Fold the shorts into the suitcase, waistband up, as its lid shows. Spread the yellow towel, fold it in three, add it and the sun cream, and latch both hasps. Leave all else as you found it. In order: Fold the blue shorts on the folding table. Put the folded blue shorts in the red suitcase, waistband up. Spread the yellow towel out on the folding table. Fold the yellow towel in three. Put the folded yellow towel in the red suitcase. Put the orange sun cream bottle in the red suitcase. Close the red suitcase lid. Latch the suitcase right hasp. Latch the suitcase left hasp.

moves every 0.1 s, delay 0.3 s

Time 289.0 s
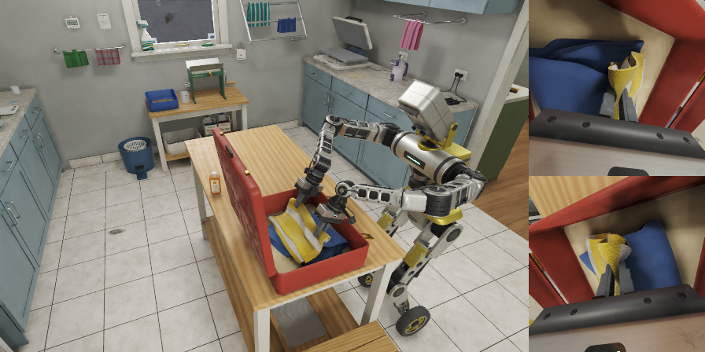C534 R530721518460590483583544534010e573661596 L545721475460590483417456466010e631660451

R504506502503500494500 L504507502503499494500
R504506502502500495500 L503506501502499495500
R502505501502500496500 L503505501501500496500
R501503501501500497500 L502503501501500497500
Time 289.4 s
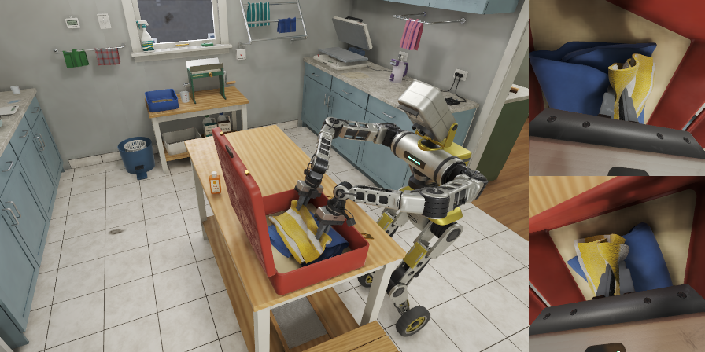C534 R532724519467593487587536535010e573663594 L547724476467593487413464465010e630662452

Le499498502
hold
hold
hold
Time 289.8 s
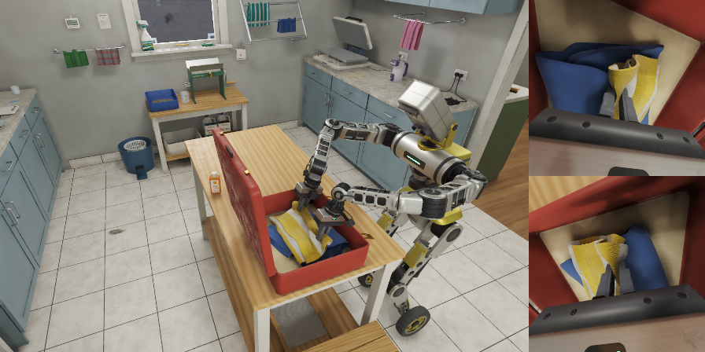C534 R533725519472595488588531536010e573664593 L548726476471595488412469464010e629663453

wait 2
R503503501501500498500 L505503501501500497500
R506506502502500496500 L509506503502500495500
R506506503502500495500 L510506504502500495500
R506505503502500495510 L509505503502500496511
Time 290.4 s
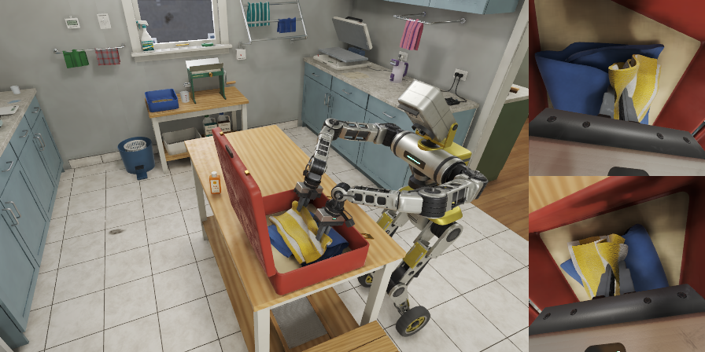C534 R533726519472595488588531536010e573664593 L548725476472595488412469464010e629663453

R506503502502500495500e501498497 L509503503502500495500
R507502502503499494521 L508501504503500494509
R508500503503500493500 L508500504503500494500
R509499503502500493500 L509499504502500493500
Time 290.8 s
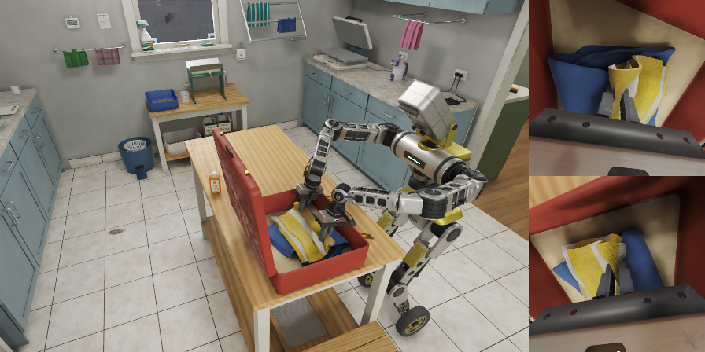C534 R536728521478597491590524536020e573665592 L552728477478597491410476463021e629664452

R510498504502500494500 L510498504502500494500
R511497505502500496500 L511498505502500496500
R511496504501500498500 L511496504
R510493504 L509493504500500499500e505490497
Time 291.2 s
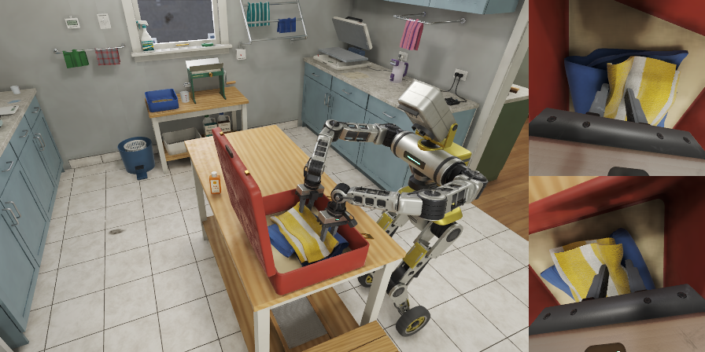C534 R539728522487599494592514538031e573665592 L556728479487599495408486463030e629664453

R507488503500500501500 L507488502500500500500e504488498
R505482502499500502500 L505482502499500502500
R503475501498500503500 L503475501498500504500
R502469501498500506500 L502470501498500506500
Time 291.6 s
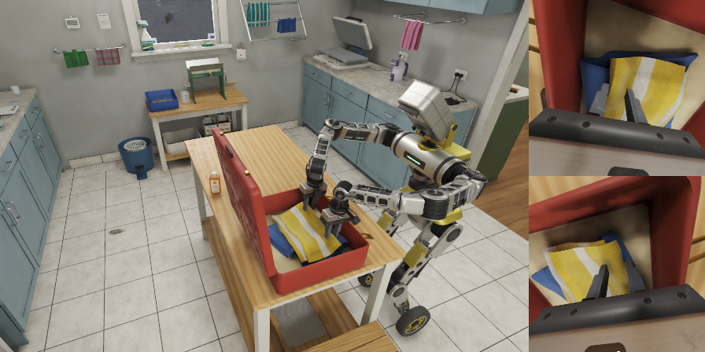C534 R544725524490599496592511538031e573663594 L561725481490599496408489462030e631661451

R503467502497500508500e505478511 L503467501497500508500
R504469501496500509500e505480512 L504469501496500509500
R502481501498500506500 L503481501
L500494501
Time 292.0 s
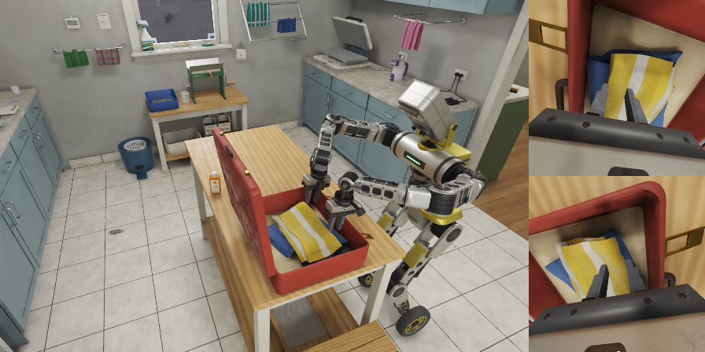C534 R545714524483598493591519537031e575655599 L562714482483598493409481463030e635654449

L499500500500500500500
hold
R501500500
R500500501500500500503
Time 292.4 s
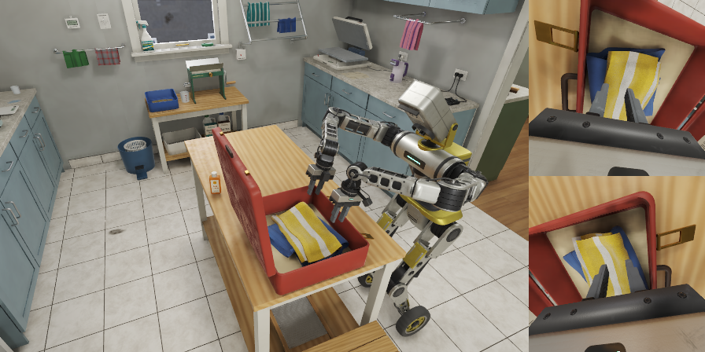C534 R546707525476597490589526537031e575653600 L563707482476597490411474463030e637651448

R499498502501499501500 L500499500499502500500
R498495505502498503500 L501496500497504500497
R498494506504497504500 L502494500496505501500
R496494507504496504504 L503495500496505501500
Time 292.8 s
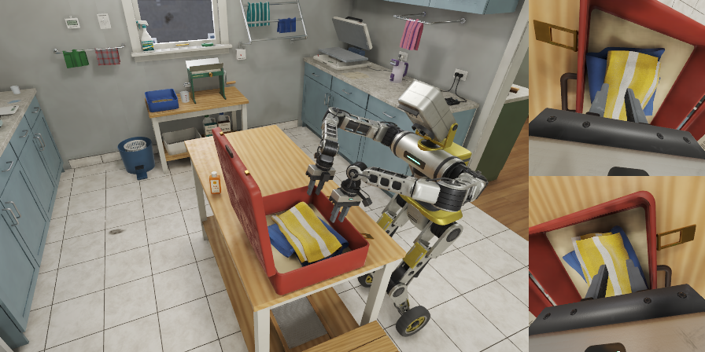C534 R546707525476597490589526537034e575653601 L563707482476597490410474464030e637651448

R495493507504496504500 L503495500495505501500
R495493509504496505503 L503494500495506500497
R494494510505496505500 L503493500495507500500
R493494510505496505500 L504493500494507501500
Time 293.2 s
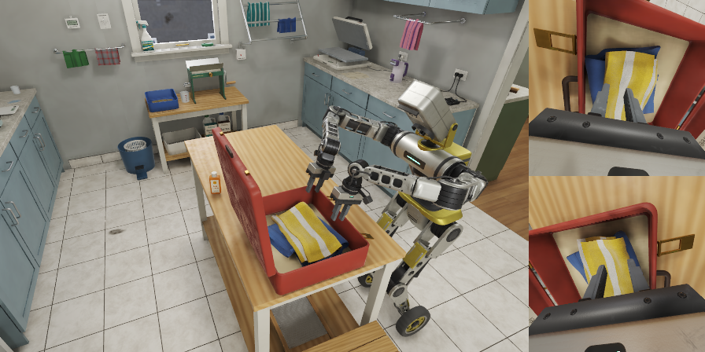C534 R545705527471596494586529542038e576651601 L564705482474596487409471471027e637650448

R493494511505495506500 L504494500494507501500
R492494512505495506504 L504494500494507501496
R491496512506495506500 L504493500494508501500
R490497513506495507500 L504494500494508501500
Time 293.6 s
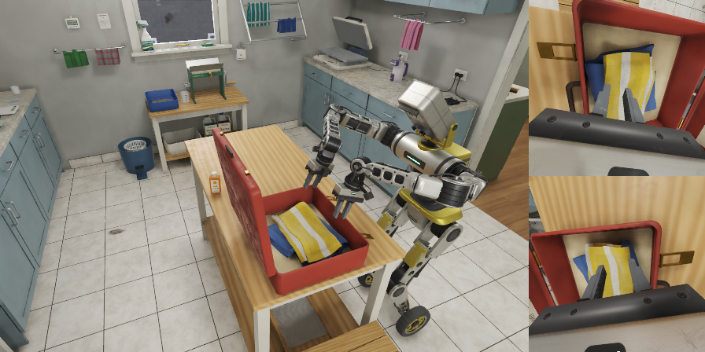C534 R542701532463593499580532550041e577649604 L565702482471594481406468485024e638647448

R489498515506494507500 L504494500493508501500
R488499516506494507505e503496510 L505495500493508501497e504491501
R486500518506494507500e503496511 L505496500493509501500
R484501519506494507500 L505496500493509501500
